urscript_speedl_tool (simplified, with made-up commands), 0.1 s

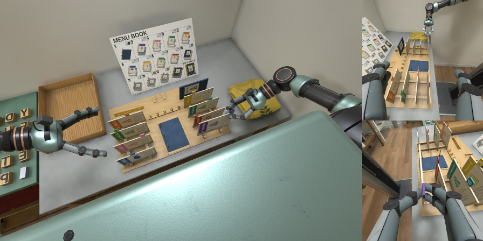R 211 612 329, -71 65 -28, -31 6 95, 0, tips 0 -7 144, 12 8 146, -12 8 146. L -256 460 189, 80 50 32, 37 0 -93, 126, tips 0 75 145, 12 -74 147, -12 -74 147. Base. Camera 777, 0 90 44, 100 0 0

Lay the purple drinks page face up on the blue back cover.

right: speedl(in_tool([0.081, -0.018, 0.083, -0.06, 0.65, 0.97]), a=5)
right: rq_move(255)
right: set_thumb([0.000, 0.000, 0.000])
right: set_index([0.000, 0.000, 0.000])
right: set_middle([0.000, 0.000, 0.000])
left: speedl(in_tool([0.000, 0.000, 0.000, 0.00, 0.00, 0.00]), a=5)
left: rq_move(0)
left: set_thumb([0.000, 0.000, 0.000])
left: set_index([0.000, 0.000, 0.000])
left: set_middle([0.000, 0.000, 0.000])
set_base([0.000, 0.000, 0.00])
